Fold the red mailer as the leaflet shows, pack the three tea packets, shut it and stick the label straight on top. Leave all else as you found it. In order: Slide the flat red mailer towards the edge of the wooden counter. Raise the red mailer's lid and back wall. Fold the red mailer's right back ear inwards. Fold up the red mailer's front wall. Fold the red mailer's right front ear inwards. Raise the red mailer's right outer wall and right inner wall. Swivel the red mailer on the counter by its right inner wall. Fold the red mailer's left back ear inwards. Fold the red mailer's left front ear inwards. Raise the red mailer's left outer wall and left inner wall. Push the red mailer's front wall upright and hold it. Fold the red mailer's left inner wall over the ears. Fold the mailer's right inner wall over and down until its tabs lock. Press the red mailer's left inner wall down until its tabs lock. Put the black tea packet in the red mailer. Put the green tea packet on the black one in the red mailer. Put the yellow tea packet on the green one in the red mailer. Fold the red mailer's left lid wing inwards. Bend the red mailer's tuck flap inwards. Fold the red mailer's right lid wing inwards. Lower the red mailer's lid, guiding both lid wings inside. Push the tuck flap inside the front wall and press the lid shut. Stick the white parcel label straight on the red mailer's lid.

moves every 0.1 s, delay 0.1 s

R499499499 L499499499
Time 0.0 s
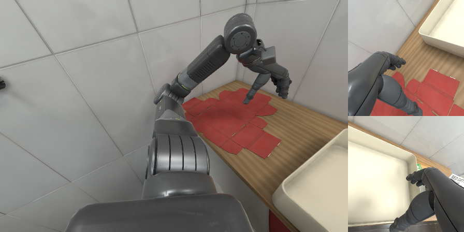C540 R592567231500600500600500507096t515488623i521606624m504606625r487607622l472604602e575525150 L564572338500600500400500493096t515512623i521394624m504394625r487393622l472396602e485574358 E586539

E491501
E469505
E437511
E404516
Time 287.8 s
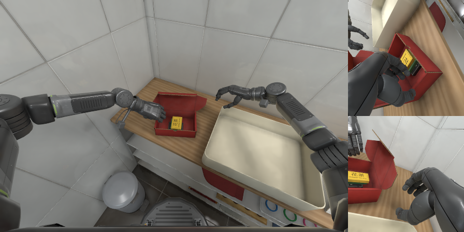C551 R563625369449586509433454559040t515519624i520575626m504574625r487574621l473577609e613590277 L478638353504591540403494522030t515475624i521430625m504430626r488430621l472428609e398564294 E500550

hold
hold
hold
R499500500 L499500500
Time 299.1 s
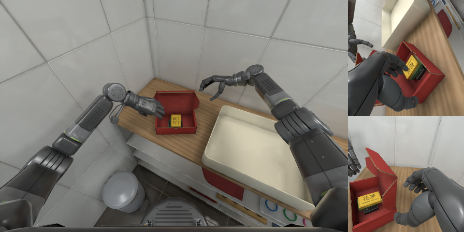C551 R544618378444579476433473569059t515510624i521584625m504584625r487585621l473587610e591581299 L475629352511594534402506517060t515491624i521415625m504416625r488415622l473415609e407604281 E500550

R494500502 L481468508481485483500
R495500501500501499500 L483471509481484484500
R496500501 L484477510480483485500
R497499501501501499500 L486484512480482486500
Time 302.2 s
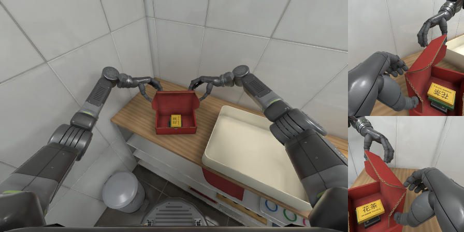C551 R528619378445580478434474571060t514509624i521584625m504584625r487585621l473587610e589583299 L481619377556580480437525427061t515491624i521415625m504416625r488415622l472413609e424596295 E500550

R486502490503498502500 L515502491504501499500
R491505484507497503500 L509505485507503497500
R497508480510496504500t501501501m500500501 L504508480510504496500
R499508478511494505500 L501509478511505495500t500498500
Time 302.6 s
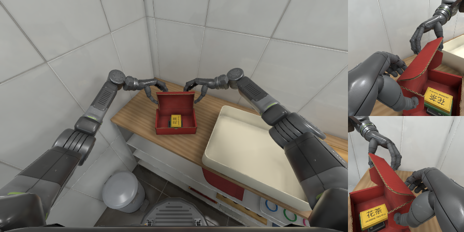C551 R523620375444580480433470568061t514509624i521584625m504584625r487585621l473587610e590586296 L486620374557580482436530430061t515492624i521415625m504416625r488415622l472413609e424600292 E500550

R500510477511494505500t502501501 L500510478511506495500
R500511479511494505500 L500511479511506496500t501498501i501501500
R500514481511493505500t501502500 L500513481511507496500
R500516483511493504500i500497501m500499500r500496500l500496500 L500515483511507497500t501498501
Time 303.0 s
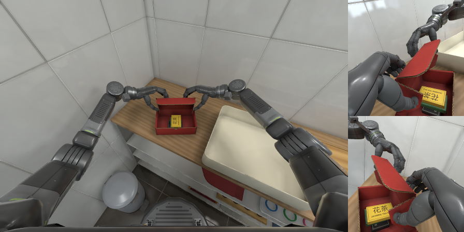C551 R523625366439578489430453554061t515508625i521585625m504584626r487585621l473587610e595596287 L486625365561579492433547443061t515491624i521414625m504416625r488415622l472413609e421610282 E500550

R500518485510492502500t500506499i500495500m500498499r500494500l500494500 L500518485511508498500i500502500
R501519487510492501500e496509497 L500520487510509499500i500503501
R501520490509492500500t499506500i500494500m500498500r500496500 L500520490509509501500m500501500r500505500l500504500
R501520492508492499500t499505500m500497500r500496500l500497500 L500520492507508502500t499494499i500505500m500502500r500506500l500506500
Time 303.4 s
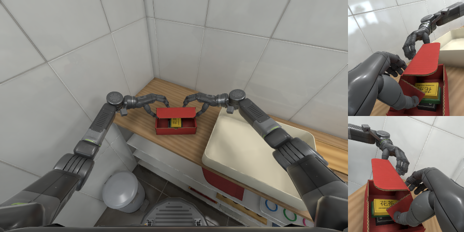C551 R523633361437578494426444538056t516512624i521584625m504583625r487579621l473581610e594601285 L486633360563578497428556459060t516491625i521415625m504416625r488415622l472414609e422614279 E500550

R500512495t499502500 L500512495504505501500
R500504497502498499500t499500500
Ri500498500 Lt500494500i500506500m500503500r500503500l500503500
Rt500499500 Lm500503500r500504500
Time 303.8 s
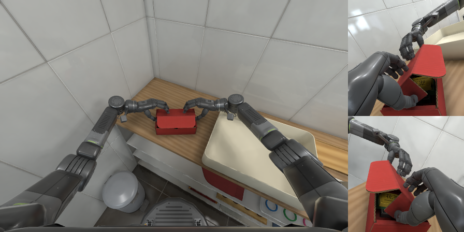C551 R523637359438578494424442530053t515513624i521582626m504580625r487576621l473578610e593602285 L486638358561579497425557466055t515488624i521417625m504418625r488421622l472419609e423614279 E500550

Lt501497500i500505500l500503500
Rm500501500 Ll500502500
Lt500499500i500503500
Ri500499500 Lt500500499
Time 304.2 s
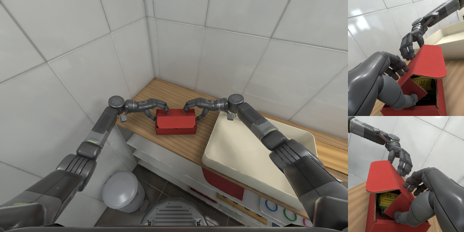C551 R523637359439579494424443530055t515511624i521582626m504580625r487576621l473578610e593602285 L486637358561579497425557466052t515486625i521419625m504421625r488424622l472422609e423614279 E500550

L499499499
Li500502500
Lt500499500
Rt501500500
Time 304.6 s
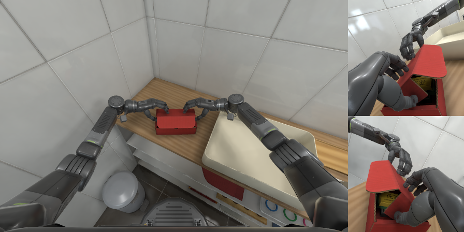C551 R524637359439579494424443530056t515511624i521582626m504581625r487576621l473578610e593602285 L486637358561579497425557466054t515488624i521418626m504421625r488425622l472423609e423614279 E500550

Lt500499501
R506492498t501500500i500499500
R515482497499501499500t499500500i500501500
R516478495497505498500t500499500i500502500m500501500r500501500l500501500 Lt500499500
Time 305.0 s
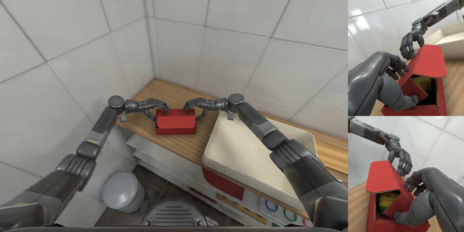C551 R525635359439579494424443530056t515511624i521582626m504581625r487576621l473578610e596601284 L486637358561579497425557466054t515489625i521418626m504421625r488425622l472423609e423614279 E500550

R510480493495510496500t500495500i500506500m500506500r500509500l500509500
R502486491492515492500t500493500i500507500m500508500r500514500l500512499
R495489490490520490500t500495500i500505500l500510499
R491491490489521490500e527473495
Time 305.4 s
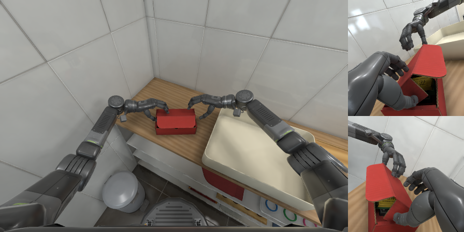C551 R529629357444583496425451544064t515507624i521587626m504586625r487584622l472586610e604598279 L486637358561579497425557466054t515489625i521418626m504421625r488425622l472423609e423614279 E500550

R491491491489521491500e523465503
R493492492490520491500l500501500
R492493491490519492500e508478506
R492492492490519492500e499495504
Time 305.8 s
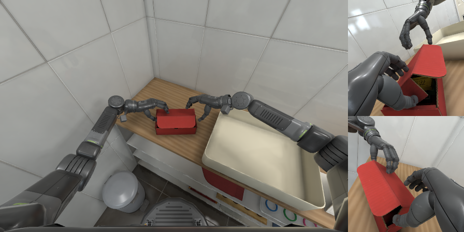C551 R526626353456590498437470571069t515504624i521589626m504589625r487590621l472591609e614585279 L486637358561579497425557466054t515489624i521418626m504421625r488425622l472423609e423614279 E500550

R492492492489521491500e492504506
R492492492488523489500e487504511
R491492493489523489500e483501517
R490493495489523490500e479499520
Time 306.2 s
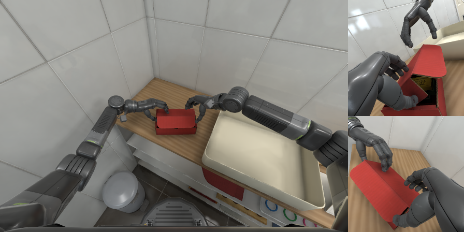C551 R523624350467594495458490590070t515504624i521589626m504589625r487590621l472591609e612584282 L486637358561579497425557466055t515489624i521418626m504421625r488425622l472423609e423614279 E500550

R489499497491519492500
R487504501494513494500
R485513506496507496500
R484518510
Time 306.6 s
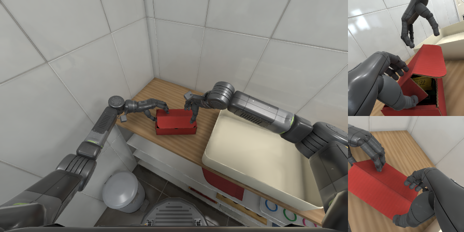C551 R519624349477597490485507599070t515504624i521589626m504589625r487590621l472591609e601586291 L486638358561579497425557466055t515489624i521418626m504421625r488425622l472423609e423614279 E500550

R487515508
R494507503
hold
hold
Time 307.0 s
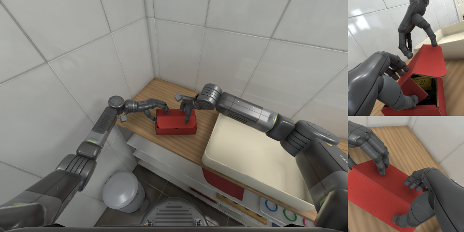C551 R514630352478597489486508599070t515504624i521589626m504589625r487590621l472591609e597588292 L486638358561579497425557466055t515489624i521418626m504421625r488425622l472423609e423614279 E500550

hold
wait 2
R500499500
hold
hold
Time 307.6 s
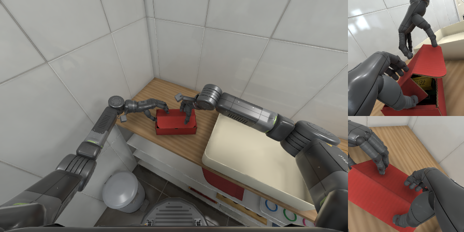C551 R514630352478597489486508599070t515504624i521589626m504589625r487590621l472591609e597588292 L486638358561579497425557466055t515489624i521418626m504421625r488425622l472423609e423614279 E500550

L500499501501500501500
L495495508502501505500
L490493517503501510500
L492499527504502518500
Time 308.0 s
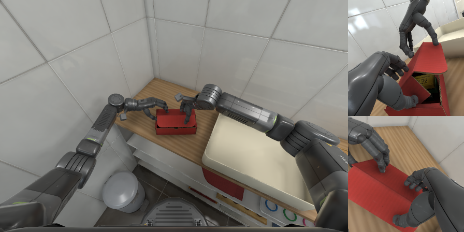C551 R514630352478597489486508599070t515504624i521589626m504589625r487590621l472591609e597588292 L484637362555583498421552468053t515489624i521420626m504421625r488425622l472423609e423610283 E500550

L498506532505504524500t500501500i500497500m500496500r500492500l501494500
R501499499 L502509532506504526500t500502500i500496500m500495500r500491500l500491500
L501510529506504524500
L500510518504502516500t500502500l500496500
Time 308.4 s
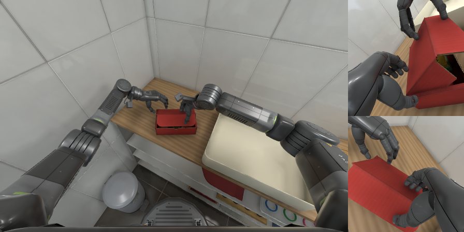C551 R514630352478597489486508599070t515504624i521589626m504589625r487590621l472591609e597588292 L482641374528596502407527475057t515489624i521417626m504417625r488417622l473416609e428600294 E500550

L500510506503501508500l500498500
L499511498
R499500499501500500500 L499510497
R500504502505500501500 L500507497
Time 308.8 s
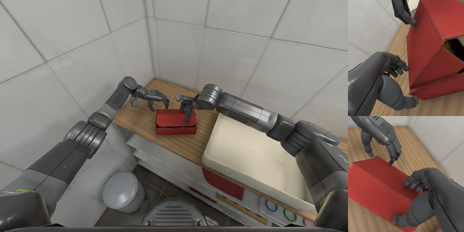C551 R515630352478597489486507599070t515504624i521589626m504589625r487590621l472591609e597588292 L482645377517598505404518477060t515491625i521415625m504416625r488416622l472413609e433595298 E500550

R501509506509500502500 L501506496499500501500
R501512509509500502500
R500511511507500501500t500501500 L500505497
R500511512503500500500t500502500 L500505497
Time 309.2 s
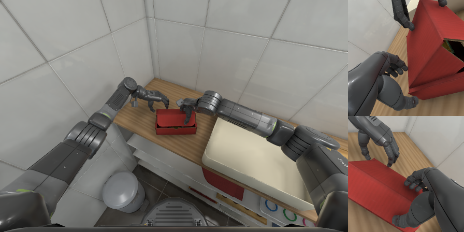C551 R515633356476597499486497599071t515503624i521589626m504589625r487590621l472591609e598590290 L482645378518598505404519477061t515491625i520415625m504416625r488416622l472413609e433596298 E500550

R500510511500500500500 Li502502500
R500510508501500500500t499504501 Li502503500
R500510503504500501500t499506501
R500511494506500502500
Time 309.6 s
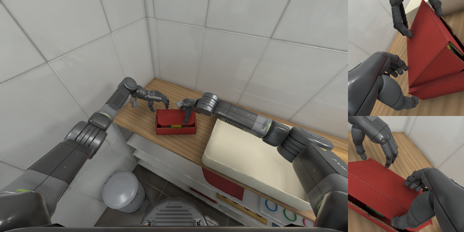C551 R515638360475597502485494599075t516499624i521589626m504589625r487590621l472591609e596593290 L482645378518598505405519477061t515491624i520414625m504416625r488416622l472413609e433596298 E500550

R501510489506500502500m500499501r500495500l500497500e508509489 Li502504501
R501507490504500501500t500510501i500498500m500496501l500496500
Rr500499500l500497500
hold
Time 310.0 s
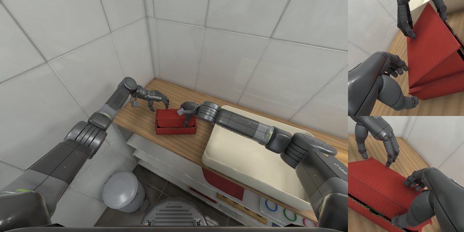C551 R515640358474596510486486598074t516502625i521589626m504594625r487591621l473584611e598595287 L482645378518598505405519477060t515491624i521415625m504416625r488416622l472413609e433596298 E500550

Li502504500
hold
R499497495495500499500
R499486491491501498500
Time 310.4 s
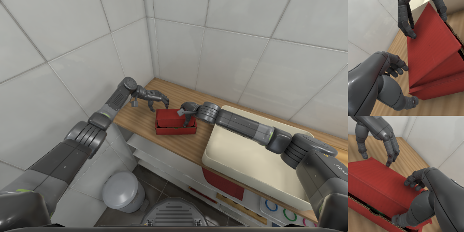C551 R515639357474596508486488598073t516504625i521588626m504595625r487592621l473583611e598595287 L482645378518598505405519477060t515491624i521415625m504416625r488416622l472413609e433596298 E500550

R498477489489501498500
R498473488488500498500
R499479491491500498500r500499500 Li501504501
Ri500499500l499503498
